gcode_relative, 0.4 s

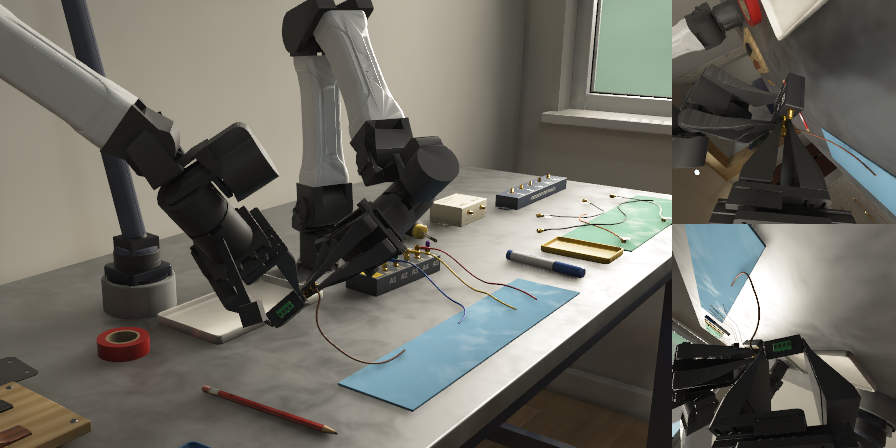R 275 13 69, -6 68 -74, -44 -68 -59, 45. L 268 67 76, 4 -93 -37, 57 33 -75, 8. Camera 920 -605 417, -65 71 -27, 74 67 0

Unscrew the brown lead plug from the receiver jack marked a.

T1 G91 G1 X0.0 Y0.0 Z0.0 A0.0 B0.0 C0.0 S34.5
T2 G91 G1 X0.0 Y0.1 Z0.5 A2.3 B3.2 C3.2 S0.0
